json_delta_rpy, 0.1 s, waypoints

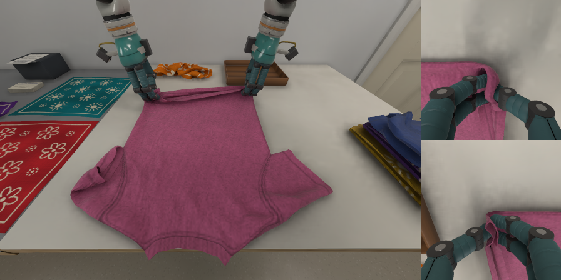R 618 -112 833, 9 16 -98, -100 0 -9, 0, tips 0 -5 143, 12 7 145, -12 8 145. L 590 167 833, 2 -14 -99, 100 -1 3, 0, tips 0 5 143, 12 -6 146, -12 -7 145. Base. Head 0 45. Camera 189 0 1048, 71 0 -71, 0 -100 0

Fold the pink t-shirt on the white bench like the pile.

{"right": {"position": {"x": 0.0, "y": 0.1, "z": -1.3}, "rotation": {"roll": -0.2, "pitch": 0.0, "yaw": 0.0}, "thumb": {"thumb_x": 0.0, "thumb_y": -4.0, "thumb_z": 1.0}, "index": {"index_x": 0.0, "index_y": 2.0, "index_z": 0.0}, "middle": {"middle_x": 0.0, "middle_y": 1.0, "middle_z": 0.0}}, "left": {"position": {"x": 0.1, "y": 0.7, "z": -1.2}, "rotation": {"roll": 0.2, "pitch": 0.0, "yaw": 0.0}, "thumb": {"thumb_x": 0.0, "thumb_y": 3.0, "thumb_z": 0.0}, "index": {"index_x": 0.0, "index_y": -2.0, "index_z": -1.0}, "middle": {"middle_x": 0.0, "middle_y": -2.0, "middle_z": 0.0}}, "base": {"forward": 0.1, "left": 0.0, "turn_left": 0.0}, "head": {"pan": 0.0, "tilt": -0.1}}
